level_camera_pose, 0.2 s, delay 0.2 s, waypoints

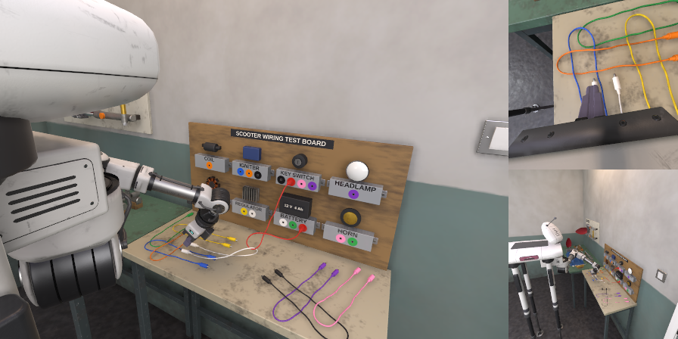R -216 514 780, -53 82 23, 40 0 92, 0. Base. Camera 563, 1 30 95, 100 -3 0
R446629445447582523540500592000 B500500500

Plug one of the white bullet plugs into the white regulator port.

R447630445447582523540500592010
